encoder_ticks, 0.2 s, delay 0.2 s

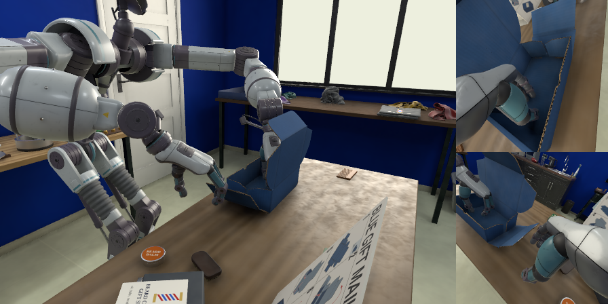R joints 75 90 -65 124 68 -37 44, 583 -386 106, -2 27 -96, 100 7 0, 72, tips 22 12 153, 30 104 155, 6 105 154. L joints 115 26 -109 94 82 -42 12, 718 -68 26, -8 13 -99, -49 86 15, 29, tips 22 -33 153, 30 -83 154, 5 -83 155. Torso joints 439. Base. Camera 853 -1025 461, -27 90 -33, 96 29 1
2898,3073,1307,3457,2817,1628,2545,72,22,12,153,30,104,155,6,105,154,3361,2339,803,3115,2976,1571,2182,29,22,-33,153,30,-83,154,5,-83,155,439,0,0,2048

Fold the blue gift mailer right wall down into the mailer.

2896,3067,1306,3453,2811,1629,2545,68,22,14,153,30,102,155,5,103,154,3357,2331,796,3106,2974,1566,2182,38,22,-33,153,30,-100,157,6,-84,155,439,0,0,2048
